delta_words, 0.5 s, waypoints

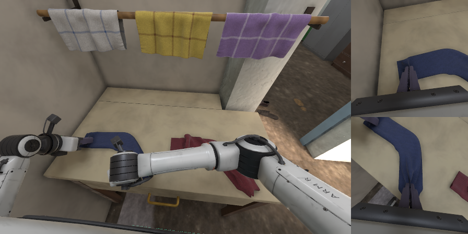R -150 538 190, -15 94 31, 90 0 43, 4. L -406 536 326, 7 82 57, 99 0 -11, 3. Base. Head 6 49. Camera 1337, 0 75 66, 100 0 0

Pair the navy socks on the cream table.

R down 1 ccw 1 open 30 L left 9 down 2 away 1 tipnear 1 open 28 B500500500
